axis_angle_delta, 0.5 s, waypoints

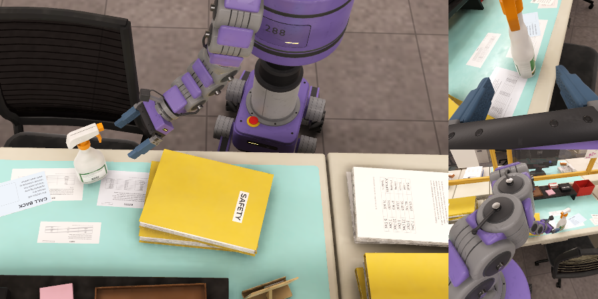R 520 -327 122, 54 -66 -53, -77 -64 0, 94. Base. Camera 1269 85 1491, -50 -10 -86, -26 97 4

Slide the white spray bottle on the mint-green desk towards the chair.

position: -0.7 0.9 1.3; rotation: 0.60 0.70 -0.39 1.5
base: 0.0 0.0 0.0
